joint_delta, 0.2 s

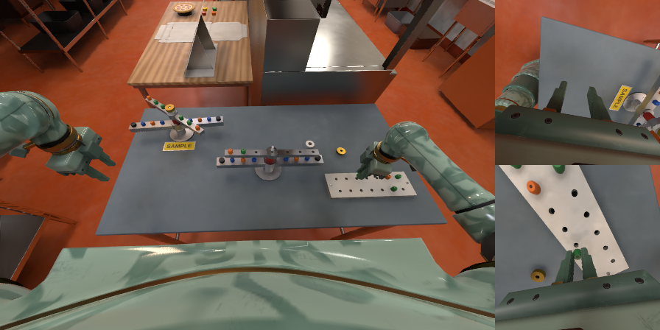R joints 13 51 -17 95 86 -109 -20, 387 -431 55, 0 -1 -100, -94 34 -1, 15. L joints 19 72 -21 118 112 -115 -18, 350 396 188, 0 -2 -100, 100 1 0, 39. Torso joints 445. Base. Camera 102 -2 616, 51 -1 -86, -3 -100 0

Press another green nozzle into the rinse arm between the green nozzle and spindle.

R532506465587553418632485 L501501500500502499500500 T499
